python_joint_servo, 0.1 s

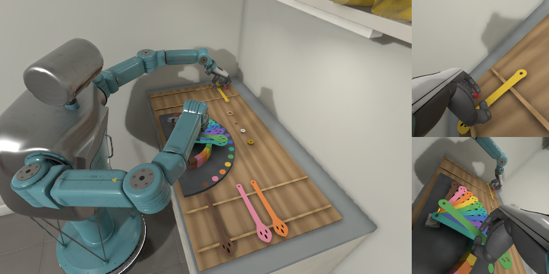R joints 116 17 -86 87 98 -60 -2, 561 53 107, 0 0 -100, 31 95 0, 6, tips 18 31 106, 18 61 108, 7 43 71. L joints 113 58 -95 55 84 -54 15, 698 538 38, 0 0 -100, -97 -26 0, 13, tips 17 -28 106, 17 -67 108, 6 -43 74. Torso joints 125. Base. Camera 538 -632 719, 5 74 -67, 100 -6 1
right.servo_j([2.030, 0.298, -1.494, 1.519, 1.715, -1.048, -0.030])
right.gripper.move(0.006)
right.move_thumb(0.018, 0.031, 0.106)
right.move_index(0.018, 0.061, 0.108)
right.move_middle(0.007, 0.043, 0.071)
left.servo_j([1.966, 1.009, -1.665, 0.952, 1.470, -0.938, 0.255])
left.gripper.move(0.013)
left.move_thumb(0.017, -0.028, 0.106)
left.move_index(0.017, -0.067, 0.108)
left.move_middle(0.006, -0.043, 0.074)
torso.move(0.125)
base.move(0.000, 0.000, 0.000)

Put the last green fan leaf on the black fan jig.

right.servo_j([2.028, 0.304, -1.517, 1.525, 1.729, -1.025, -0.046])
right.gripper.move(0.005)
right.move_thumb(0.018, 0.032, 0.106)
right.move_index(0.018, 0.060, 0.107)
left.servo_j([1.968, 1.010, -1.665, 0.955, 1.469, -0.940, 0.257])
left.move_thumb(0.017, -0.028, 0.107)
left.move_middle(0.006, -0.044, 0.073)
